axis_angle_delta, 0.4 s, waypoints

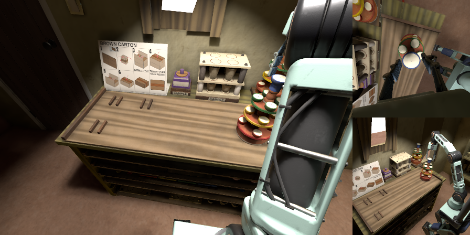R 527 -152 329, 0 0 -100, -88 -47 0, 66. Base. Head 8 45. Camera 1 146 605, 70 10 -71, 14 -99 0

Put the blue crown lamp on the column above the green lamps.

position: -1.5 2.2 2.9; rotation: -0.84 -0.48 0.24 3.1; gripper: 9.0
head: 0.1 0.1
